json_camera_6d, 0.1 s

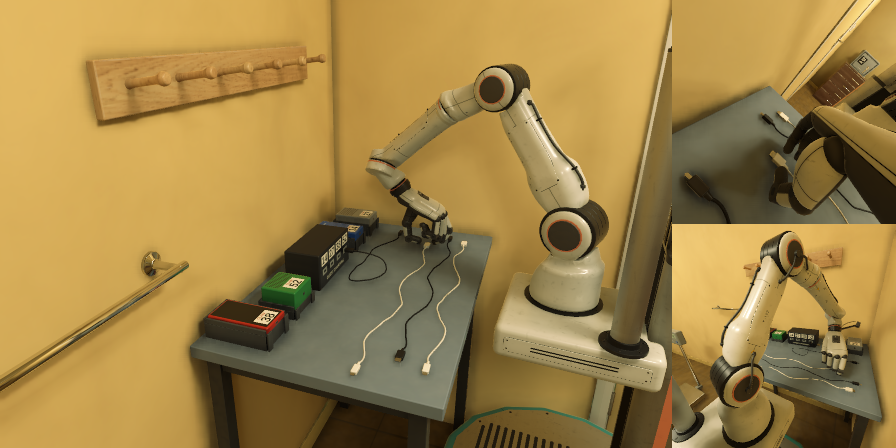R 277 65 1520, 3 93 35, 98 4 -19, 14, tips 24 41 155, 24 91 156, 9 62 105, -14 57 94, -30 55 84. Base. Camera 620, -2 -93 -36
{"arm": {"position": [0.277, 0.065, 1.520], "rotation": [0.190, -0.354, 0.916, 0.981, 0.038, -0.189], "gripper": 0.014, "thumb": [0.024, 0.041, 0.155], "index": [0.024, 0.091, 0.156], "middle": [0.009, 0.062, 0.105], "ring": [-0.014, 0.057, 0.094], "little": [-0.030, 0.055, 0.084]}, "base": [0.000, 0.000, 0.000]}

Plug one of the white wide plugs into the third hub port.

{"arm": {"position": [0.278, 0.075, 1.525], "rotation": [0.188, -0.355, 0.916, 0.982, 0.042, -0.186], "gripper": 0.014, "thumb": [0.024, 0.041, 0.155], "index": [0.024, 0.091, 0.156], "middle": [0.009, 0.062, 0.105], "ring": [-0.014, 0.057, 0.094], "little": [-0.030, 0.055, 0.085]}, "base": [0.000, 0.000, 0.000]}
